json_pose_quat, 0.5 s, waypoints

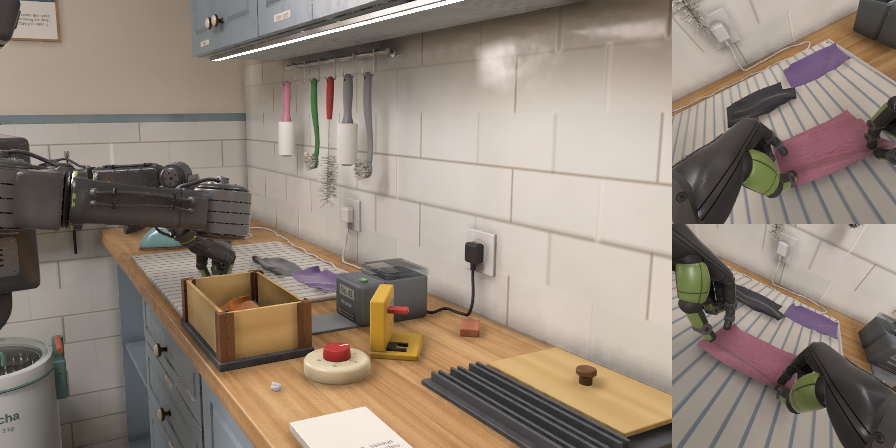R 485 74 34, 4 29 -96, 99 -15 0, 0, tips 16 41 123, 16 55 124, 7 45 63, -11 43 56, -22 42 51. L 541 204 52, -24 -24 -94, -97 14 21, 14, tips 15 -27 125, 15 -67 125, 6 -44 74, -10 -41 66, -21 -39 60. Base. Camera -85 -1236 406, 56 81 -17, 82 -57 -1
{"right": {"position": [0.485, 0.074, 0.034], "rotation": [0.097, -0.750, -0.645, -0.111], "gripper": 0.000, "thumb": [0.016, 0.041, 0.123], "index": [0.016, 0.055, 0.124], "middle": [0.007, 0.045, 0.063], "ring": [-0.011, 0.043, 0.056], "little": [-0.022, 0.042, 0.051]}, "left": {"position": [0.541, 0.204, 0.052], "rotation": [0.173, 0.654, -0.736, 0.010], "gripper": 0.014, "thumb": [0.015, -0.027, 0.125], "index": [0.015, -0.067, 0.125], "middle": [0.006, -0.044, 0.074], "ring": [-0.010, -0.041, 0.066], "little": [-0.021, -0.039, 0.060]}, "base": [0.000, 0.000, 0.000]}

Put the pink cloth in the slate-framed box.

{"right": {"thumb": [0.017, 0.054, 0.118], "index": [0.018, 0.043, 0.119], "little": [-0.021, 0.041, 0.052]}, "left": {"position": [0.515, 0.204, 0.050], "rotation": [0.112, 0.647, -0.750, 0.077], "gripper": 0.012, "index": [0.015, -0.066, 0.125], "ring": [-0.010, -0.041, 0.065], "little": [-0.021, -0.040, 0.059]}}
